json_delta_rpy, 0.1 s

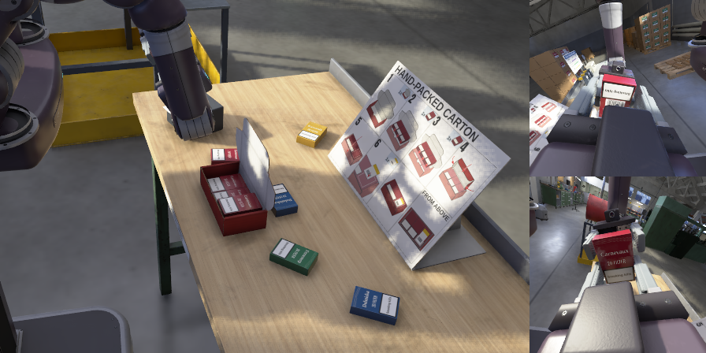R 387 -6 321, 1 100 -2, 86 1 50, 54. L 371 13 351, 0 -100 0, -87 0 -49, 72. Base. Camera 267 -1070 858, 23 76 -61, 97 -24 7

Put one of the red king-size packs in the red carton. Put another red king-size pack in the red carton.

{"right": {"position": {"x": -0.2, "y": -3.3, "z": 0.0}, "grip": 0.55}, "left": {"position": {"x": 0.1, "y": 3.0, "z": 0.3}}}
